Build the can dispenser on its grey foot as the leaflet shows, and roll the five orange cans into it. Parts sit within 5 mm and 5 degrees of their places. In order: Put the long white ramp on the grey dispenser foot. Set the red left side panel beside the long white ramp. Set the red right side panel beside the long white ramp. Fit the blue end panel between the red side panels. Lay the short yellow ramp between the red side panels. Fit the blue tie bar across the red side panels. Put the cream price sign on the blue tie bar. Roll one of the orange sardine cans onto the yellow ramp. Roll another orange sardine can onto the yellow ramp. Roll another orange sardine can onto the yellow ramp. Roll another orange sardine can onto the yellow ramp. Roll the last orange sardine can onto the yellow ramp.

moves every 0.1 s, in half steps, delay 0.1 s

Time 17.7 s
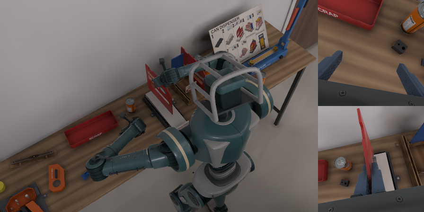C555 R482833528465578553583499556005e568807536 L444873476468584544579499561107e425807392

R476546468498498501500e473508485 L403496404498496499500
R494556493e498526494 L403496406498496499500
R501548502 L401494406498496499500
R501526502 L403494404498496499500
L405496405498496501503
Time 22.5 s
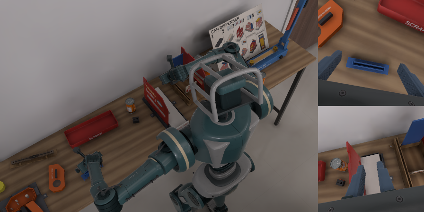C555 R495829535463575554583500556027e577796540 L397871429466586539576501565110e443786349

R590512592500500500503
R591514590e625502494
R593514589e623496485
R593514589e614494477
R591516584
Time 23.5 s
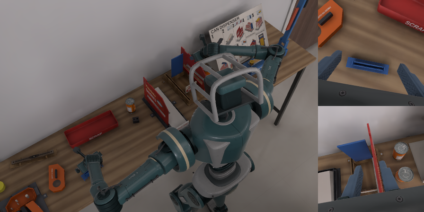C555 R537835574463576554583500556033e631797534 L397871429466586539576501565110e443786349

hold
hold
hold
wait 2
R491518511
R483538522500502500500
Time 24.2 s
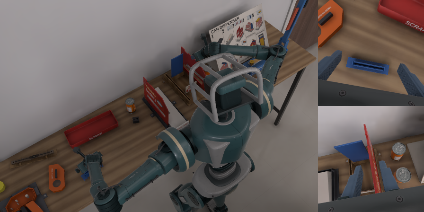C555 R538836575463575555583499556033e632797533 L397871429466586539576501565110e443786349

R484560523
R488568516500500500487
R496562507e492512502
R501544502500500500468e498506501
R502520501e500502500
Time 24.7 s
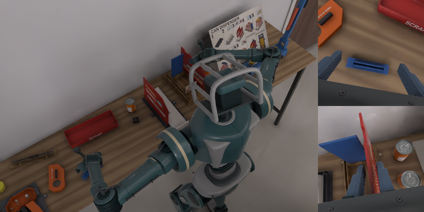C555 R535850579464576555583499556019e628801535 L397871429466586539576501565110e443786349

R500508500e500504500
hold
hold
hold
R500480500
R500462500
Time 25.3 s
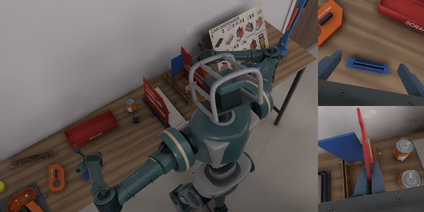C555 R535852579464576555583499556005e628802535 L397871429466586539576501565110e443786349

R499444498
R506442492
R520436477
R536432460
R548424444
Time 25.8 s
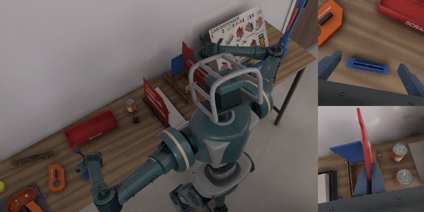C555 R538838576464576555583499556005e630798534 L397871430466586539576501565110e443786349

R544422437500500500500
R516438433499500498500
R478462432
R432496441e435494540
R404520451498500501500
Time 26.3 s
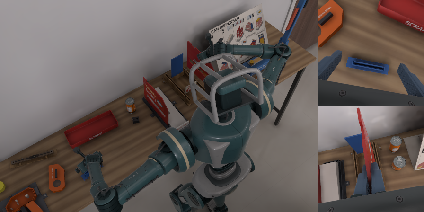C555 R541823560465576554583499555005e636793531 L397871429466586539576501565110e443786349

R389534458
R389540458498498499500
R394544452
R403546447
R418548443498500501500
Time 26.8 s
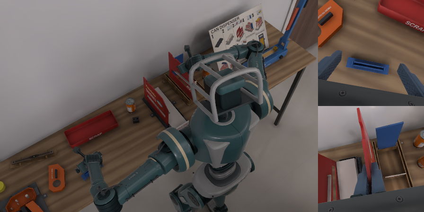C555 R513833548465577553583499556005e607796542 L397871429466586538576501565110e443786349

R438548445e418524497
R456542459498500499500e443516496
R470530476
R484516488
hold
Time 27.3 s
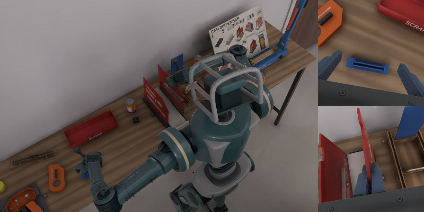C555 R500844538466578552583499556005e587802542 L397871429466586539576501565110e443786349

hold
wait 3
R499502498
R497506497499500502500
R497510497
R498510501
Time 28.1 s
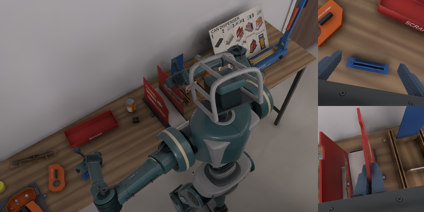C555 R499845537465578552583500556005e586803541 L397871429466586539576501565110e443786349

R501510502
R500508500
R502508499502500501500
R501508498
R503508495502500501500
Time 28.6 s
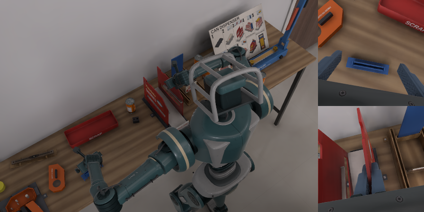C555 R499847537464578552583501556005e587805541 L397871429466586539576501565110e443786349

R503506495502500501500
R503508495
R503508497502500501500
R503510497
R501510498
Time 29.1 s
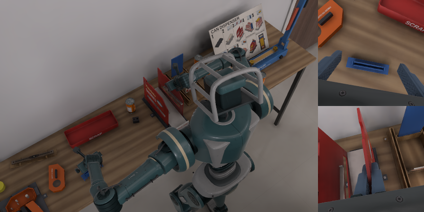C555 R500850536463576554583501556005e587806541 L397871429466586539576501565110e443786349

R500510500
R500508500499498498500
hold
R502502499
hold
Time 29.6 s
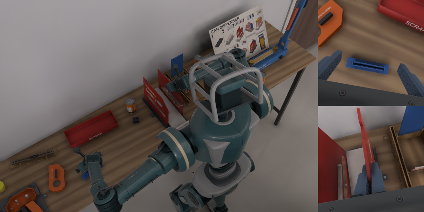C555 R500852536463576554583501556005e587808541 L397871429466586539576501565110e443786349

hold
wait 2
R500500500500500500515
hold
hold
R499500498
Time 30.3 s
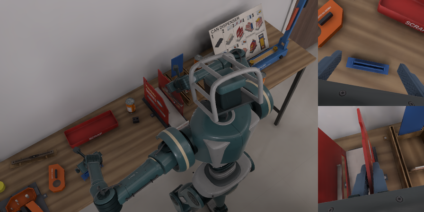C555 R500852536463576554583501556015e587808541 L397871429466586539576501565110e443786349

hold
hold
R503490497
R506470492
R509450489500498500500
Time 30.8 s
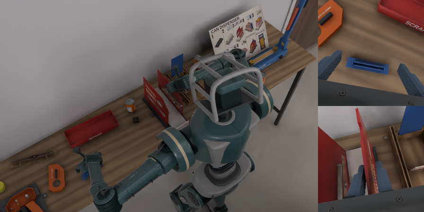C555 R500851536463576554583501556020e587808541 L397871429466586539576501565110e443786349

R511434488499494498500
R509442508499478498500
R500466542499454496500e569462507
R501484575499440496503
R508486598499438496500
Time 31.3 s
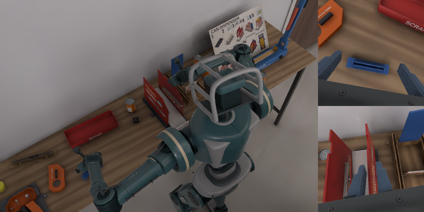C555 R502839537456577547573500569020e594800542 L397871429466586539576500565110e443786349

R522484610499448498503
R532482616502462499500
R538480614502470499504
R539480611501466498500
R533488599501456496500
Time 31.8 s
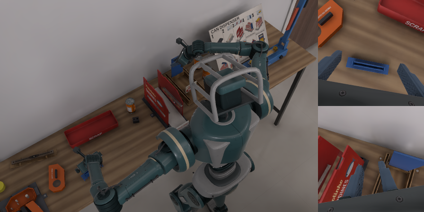C555 R508835565443578525539498592030e613796541 L397871429466586539576501565110e443786349

R525496578501444496500
R514504554501434496500
R506506534501426498500
R502510520501424496503
R502512514501430496500
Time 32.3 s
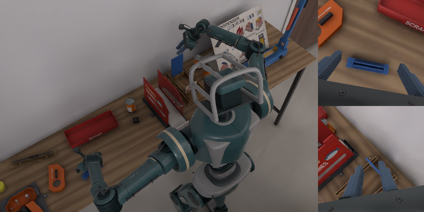C555 R514834583441580495489498599030e606797542 L397871429466586539576501565110e443786349

R501510510501442496500
R502508508501458498500
R502504506501474498500
R504502505502488499500
R501502502502496499500
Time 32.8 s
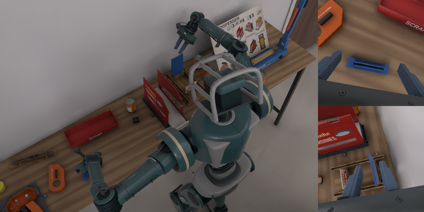C555 R514836585452582469446500584033e585796542 L397871429466586539576501565110e443786349

hold
R500500500
R500506500
R502524499
R502544499
